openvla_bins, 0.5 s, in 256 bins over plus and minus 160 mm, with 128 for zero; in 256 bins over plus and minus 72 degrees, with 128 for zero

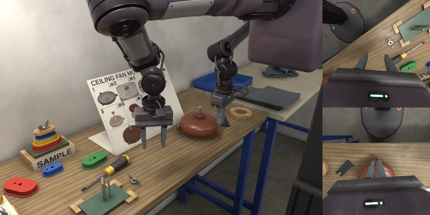R 241 50 1078, 0 91 41, -62 32 -71, 8. L -24 114 836, -1 91 41, -99 6 -15, 49. Base. Camera 577, 1 -91 -41

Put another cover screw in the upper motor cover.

127 144 135 128 128 128 0 128 128 128 128 128 128 113 128 128 128
